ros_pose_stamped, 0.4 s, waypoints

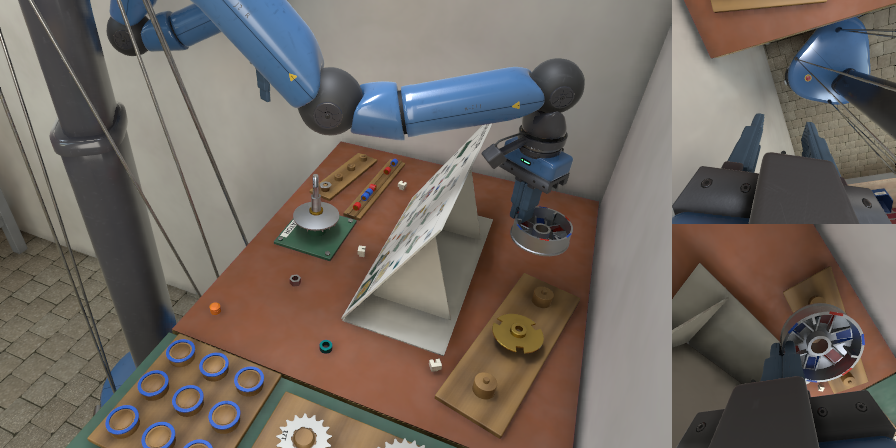R 612 -347 172, 2 1 -100, 41 -91 0, 5. L 251 180 175, 1 0 -100, -86 -50 -1, 49. Base. Camera 170 -992 704, 15 77 -62, 98 -18 1
right_pose: {position: {x: 0.6120, y: -0.3475, z: 0.1716}, orientation: {x: -0.977, y: -0.212, z: -0.013, w: 0.003}}
right_gripper: {position: 0.0047}
left_pose: {position: {x: 0.2510, y: 0.1795, z: 0.1751}, orientation: {x: -0.867, y: 0.499, z: -0.007, w: 0.003}}
left_gripper: {position: 0.0487}
base: {forward: 0.0000, left: 0.0000, turn_left: 0.000}

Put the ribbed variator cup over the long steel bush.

right_pose: {position: {x: 0.5601, y: -0.2901, z: 0.3086}, orientation: {x: -0.974, y: -0.115, z: -0.190, w: -0.038}}
right_gripper: {position: 0.0000}
left_pose: {position: {x: 0.2508, y: 0.1797, z: 0.1751}, orientation: {x: -0.867, y: 0.499, z: -0.007, w: 0.003}}
base: {forward: 0.0002, left: 0.0000, turn_left: 0.000}
